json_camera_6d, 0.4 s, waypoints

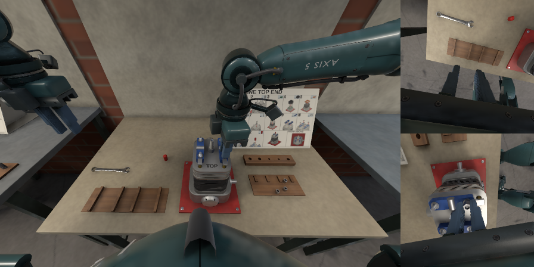R 68 48 370, 0 75 66, 11 66 -74, 12. L -332 -13 335, 0 76 65, 100 -1 0, 29. Base. Head 0 41. Camera 527, 0 -75 -66
{"right": {"position": [0.068, 0.048, 0.370], "rotation": [0.994, -0.075, 0.084, 0.113, 0.659, -0.744], "gripper": 0.012}, "left": {"position": [-0.332, -0.013, 0.335], "rotation": [-0.005, -0.652, 0.758, 1.000, -0.006, 0.001], "gripper": 0.029}, "base": [0.000, 0.000, 0.000], "head": [-0.001, 0.719]}

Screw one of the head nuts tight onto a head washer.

{"right": {"position": [0.068, 0.047, 0.369], "rotation": [0.663, 0.496, -0.560, -0.748, 0.441, -0.496], "gripper": 0.000}, "left": {"position": [-0.332, -0.013, 0.335], "rotation": [-0.005, -0.652, 0.758, 1.000, -0.006, 0.001], "gripper": 0.029}, "base": [0.000, 0.000, 0.000], "head": [-0.002, 0.719]}
